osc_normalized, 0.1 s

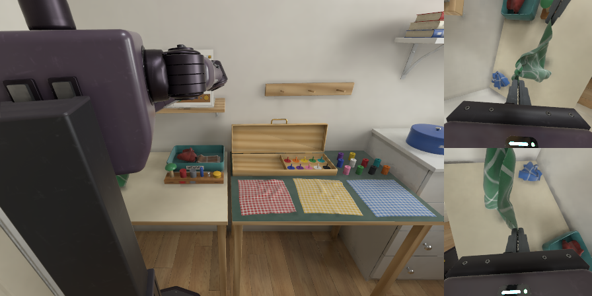R 458 38 1023, 51 35 -79, 81 -50 31, 2. L 492 213 1123, 48 -24 -84, -87 1 -50, 2. Base. Camera -431 -201 1482, 86 -19 -48, -22 -97 -2

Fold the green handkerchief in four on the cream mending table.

[-0.024, -0.011, 0.000, -0.054, 0.029, 0.025, 1.00, -0.014, 0.024, -0.037, 0.018, 0.027, -0.025, 0.91, 0.000, 0.000, 0.000]
